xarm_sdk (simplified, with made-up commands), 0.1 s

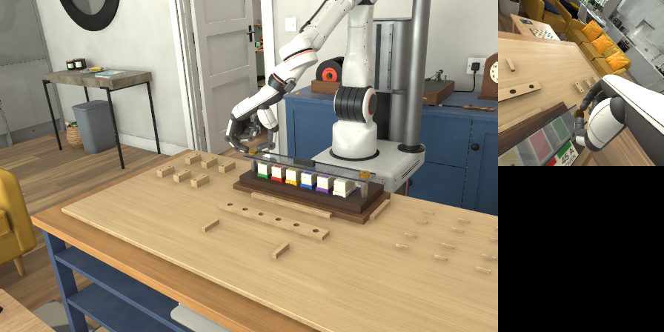R 494 -100 942, 0 0 -100, 48 -88 0, 8, tips 25 45 154, 25 87 156, 9 62 104, -14 57 93, -30 56 84. Base. Camera 1372 618 1358, -71 -60 -37, -62 78 -7
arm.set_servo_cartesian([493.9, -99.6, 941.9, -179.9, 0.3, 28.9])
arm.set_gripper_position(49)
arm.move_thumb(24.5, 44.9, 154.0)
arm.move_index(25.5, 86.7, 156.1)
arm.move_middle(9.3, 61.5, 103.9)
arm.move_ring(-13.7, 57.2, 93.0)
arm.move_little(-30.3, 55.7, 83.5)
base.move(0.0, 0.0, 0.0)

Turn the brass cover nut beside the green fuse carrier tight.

arm.set_servo_cartesian([494.1, -98.7, 942.0, -180.2, 0.1, 4.4])
arm.set_gripper_position(0)
arm.move_thumb(25.5, 54.2, 150.5)
arm.move_index(26.9, 77.6, 152.0)
arm.move_middle(9.3, 61.5, 98.7)
arm.move_ring(-13.7, 57.0, 88.9)
arm.move_little(-29.7, 56.2, 80.1)
base.move(-0.1, 0.0, 0.0)
